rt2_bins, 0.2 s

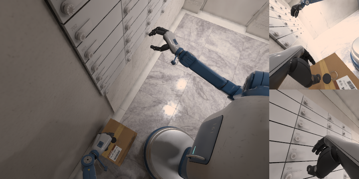R 626 -514 1061, 86 0 -50, 44 -50 75, 60, tips 21 26 176, 30 107 178, 5 107 178, -18 108 173, -39 111 155. L 586 186 636, -1 -26 -96, -9 96 -26, 28, tips 21 -32 176, 22 -101 178, 9 -62 106, -14 -57 94, -31 -55 84. Camera 396 166 1823, 19 -35 -92, -87 -49 1

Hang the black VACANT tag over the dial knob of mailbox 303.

0 128 128 128 128 128 128 142 128 128 128 128 128 128 128 128 128 128 128 128 128 128 128 128 128 115 153 125 118 202 128 128 128 128 128 128 128 128 128 128 128 128 128 128 128
